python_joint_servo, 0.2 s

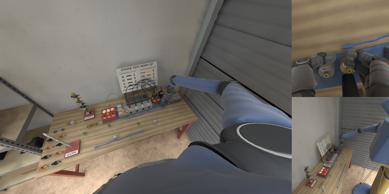R joints 53 53 -77 78 -67 -18 36, 732 -507 62, 0 0 -100, 30 95 0, 22, tips 0 -23 159, 15 22 160, -15 22 160. Torso joints 926. Base. Camera 131 -35 1011, 62 -21 -75, -33 -94 0
arm.servo_j([0.918, 0.929, -1.344, 1.353, -1.171, -0.306, 0.620])
arm.gripper.move(0.022)
arm.move_thumb(0.000, -0.023, 0.159)
arm.move_index(0.015, 0.022, 0.160)
arm.move_middle(-0.015, 0.022, 0.160)
torso.move(0.926)
base.move(0.000, 0.000, 0.000)

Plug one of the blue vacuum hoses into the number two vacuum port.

arm.servo_j([0.895, 0.918, -1.348, 1.334, -1.141, -0.310, 0.604])
arm.gripper.move(0.023)
arm.move_index(0.015, 0.022, 0.161)
